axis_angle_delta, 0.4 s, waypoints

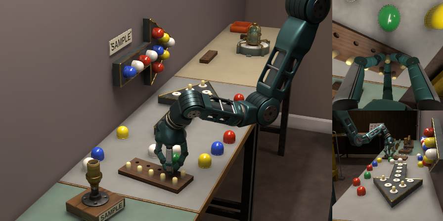R 420 274 36, 0 0 -100, -95 32 0, 14, tips 0 -15 152, 13 7 153, -14 8 153. Base. Camera -32 1691 887, 29 -87 -41, -95 -31 0

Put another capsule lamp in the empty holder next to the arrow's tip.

position: 0.0 -0.1 1.1; rotation: -0.17 0.72 -0.67 0.4; gripper: 0.0; thumb: 0.0 1.7 -1.0; index: -2.3 -1.4 -1.6; middle: 2.3 -1.3 -1.5
